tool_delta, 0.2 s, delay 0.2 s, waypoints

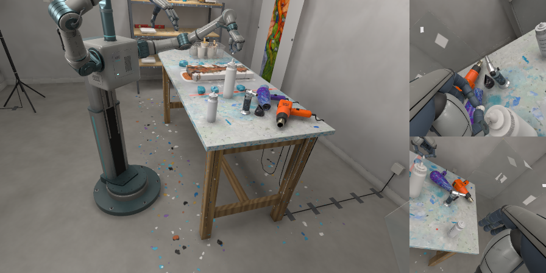R -169 178 1148, 0 100 0, 99 0 -15, 93, tips 15 -10 122, 21 103 119, 4 105 123, -13 105 119, -28 101 98. L 203 347 1436, -1 100 -1, -57 1 82, 0, tips 18 -38 104, 20 -56 103, 7 -33 70, -8 -29 65, -17 -31 56. Camera 1511, 4 56 83, 100 -7 0

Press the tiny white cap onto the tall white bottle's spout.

R500500500 L498500505500499500500t500497498i501505498m500501500r500500498l501500501
